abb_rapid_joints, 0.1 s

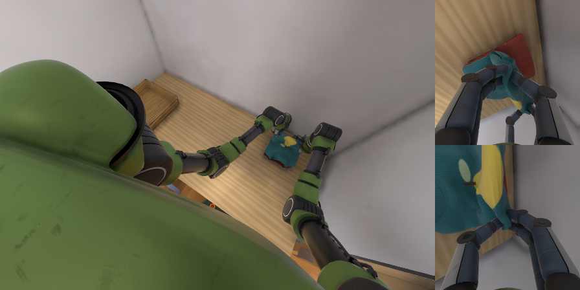R joints -6 23 82 2 -108 3, 680 -157 152, 60 6 -80, 80 2 60, 0, tips 0 -12 144, 12 6 146, -12 2 146. L joints -19 23 79 15 -50 166, 676 -19 153, 16 -17 -97, 85 -48 23, 2, tips 0 11 144, 12 -8 146, -12 -8 146. Torso joints 710. Base. Camera 88 34 896, 38 25 -89, 55 -84 0
T_ROB_R: MoveAbsJ [-5.7,23.1,82.0,2.4,-108.1,3.3], vmax, fine, tool0;
T_ROB_R: g_MoveTo 0.0;
T_ROB_R: Set_thumb [0.0,-11.8,143.5];
T_ROB_R: Set_index [11.5,5.7,146.4];
T_ROB_R: Set_middle [-11.5,2.4,146.1];
T_ROB_L: MoveAbsJ [-18.6,22.8,79.1,15.3,-50.3,166.0], vmax, fine, tool0;
T_ROB_L: g_MoveTo 1.6;
T_ROB_L: Set_thumb [0.0,10.8,144.1];
T_ROB_L: Set_index [11.5,-7.9,146.0];
T_ROB_L: Set_middle [-11.5,-7.8,145.7];
Set_torso [710.3];
Set_base [0.0,0.0,0.0];

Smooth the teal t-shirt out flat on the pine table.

T_ROB_R: MoveAbsJ [-5.8,17.5,92.6,2.3,-107.9,3.4], vmax, fine, tool0;
T_ROB_R: Set_thumb [0.0,8.6,133.0];
T_ROB_R: Set_index [11.5,-12.7,136.8];
T_ROB_R: Set_middle [-11.5,-14.4,136.9];
T_ROB_L: MoveAbsJ [-19.1,19.1,87.3,16.3,-53.0,164.2], vmax, fine, tool0;
T_ROB_L: g_MoveTo 0.0;
T_ROB_L: Set_thumb [0.0,-9.7,133.6];
T_ROB_L: Set_index [11.5,9.1,138.2];
T_ROB_L: Set_middle [-11.5,8.2,138.1];
Set_base [-0.2,0.2,0.0];
